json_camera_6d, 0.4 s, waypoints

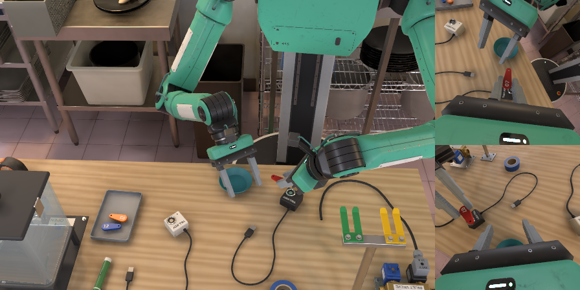R 68 104 1191, 34 93 10, -90 36 -25, 66. L 166 84 1158, -46 29 84, 58 -61 53, 21. Camera 1005, -4 -69 -73
{"right": {"position": [0.068, 0.104, 1.191], "rotation": [0.272, 0.007, -0.962, -0.899, 0.359, -0.251], "gripper": 0.066}, "left": {"position": [0.166, 0.084, 1.158], "rotation": [-0.666, -0.737, -0.116, 0.584, -0.611, 0.534], "gripper": 0.021}}

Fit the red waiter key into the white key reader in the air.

{"right": {"position": [0.015, 0.106, 1.180], "rotation": [0.055, 0.079, -0.995, -0.987, 0.154, -0.042], "gripper": 0.066}, "left": {"position": [0.156, 0.086, 1.152], "rotation": [-0.693, -0.707, -0.143, 0.529, -0.633, 0.566], "gripper": 0.000}}
